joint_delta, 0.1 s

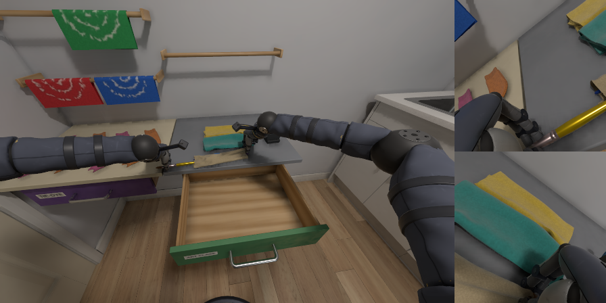R joints 96 27 -103 77 72 -51 53, 686 -89 821, -1 8 -100, 99 15 0, 0, tips 15 38 125, 25 50 125, 6 47 125, -10 41 60, -21 40 54. L joints 108 50 -118 112 50 -67 91, 585 247 821, 10 4 -99, -95 -28 -11, 5, tips 15 -36 125, 24 -56 126, 6 -56 126, -10 -43 56, -22 -42 51. Torso joints 533. Base. Head 0 39. Camera 136 0 1256, 78 0 -63, 0 -100 0

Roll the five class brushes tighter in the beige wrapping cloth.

Rt500506499i499496498m500499499r500500499l500500500 L499495503500501496504495t502482494i498509497m500507497r500501500l500500500 B500500500
